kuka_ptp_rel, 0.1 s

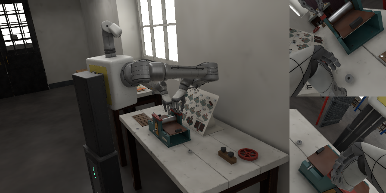R joints 74 40 -90 85 -65 87 55, 473 -108 187, 0 -1 -100, -100 1 -1, 17, tips 16 34 133, 25 66 135, 7 69 135, -11 63 131. L joints 61 45 -94 62 -42 52 75, 607 176 62, 0 0 -100, 25 97 0, 59, tips 12 -13 134, 25 -88 136, 7 -88 136, -12 -89 131. Torso joints 854. Base. Camera -575 -1170 794, 55 77 -31, 79 -61 -11

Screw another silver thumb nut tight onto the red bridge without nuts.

R: PTP_REL {A1 -2.13, A2 3.38, A3 1.37, A4 2.74, A5 0.94, A6 -6.88, A7 8.65}
R: GRIP(1.7)
R: SET_thumb({thumb_x -1.0, thumb_y -3.2, thumb_z 2.2})
R: SET_index({index_x 0.9, index_y 2.3, index_z 1.0})
L: GRIP(58.5)
